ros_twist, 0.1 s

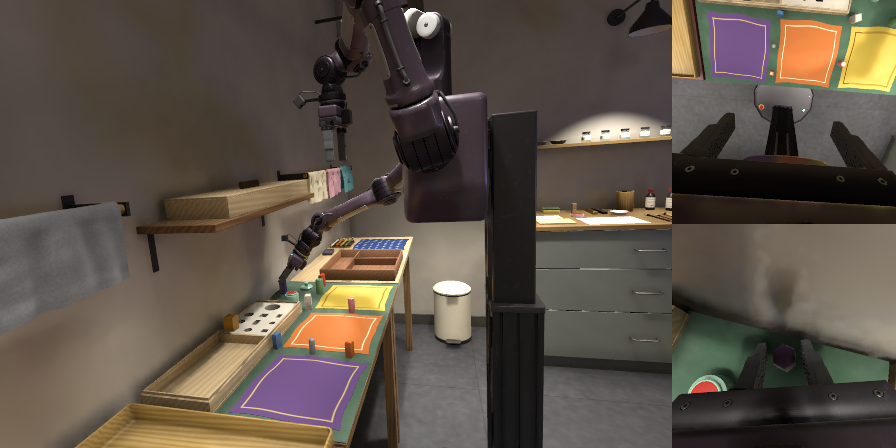R 684 -375 62, 60 22 -77, 35 -94 0, 38. L 307 19 527, 0 0 -100, 0 -100 0, 110. Base. Camera 39 978 519, 28 -95 -17, -96 -27 -7

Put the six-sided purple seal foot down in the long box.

right_twist: {linear: {x: -0.004, y: 0.008, z: -0.036}, angular: {x: 0.00, y: 0.00, z: 0.00}}
right_gripper: {position: 0.038}
left_twist: {linear: {x: 0.000, y: 0.000, z: 0.000}, angular: {x: 0.00, y: 0.00, z: 0.00}}
left_gripper: {position: 0.110}
cmd_vel: {linear: {x: 0.000, y: 0.000}, angular: {z: 0.00}}
